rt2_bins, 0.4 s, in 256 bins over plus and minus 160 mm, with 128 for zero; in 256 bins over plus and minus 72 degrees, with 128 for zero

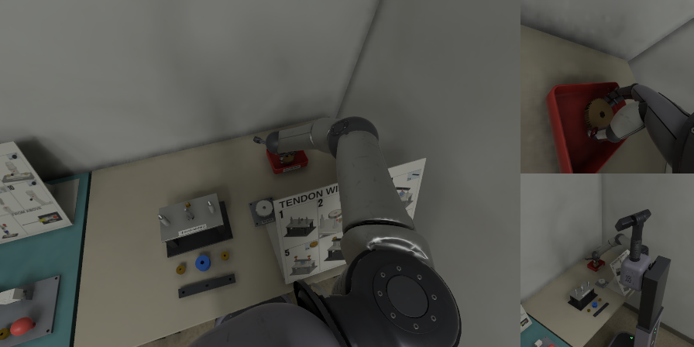R 563 -344 27, 0 0 -100, 42 -91 0, 49, tips 13 8 104, 20 69 105, 5 70 105, -9 36 47. Base. Head -24 57. Camera 115 -30 742, 49 -22 -84, -41 -91 0

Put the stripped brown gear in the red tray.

0 128 128 125 128 128 128 146 128 128 128 128 128 128 128 128 128 128 128 128 128 128 128 128 128
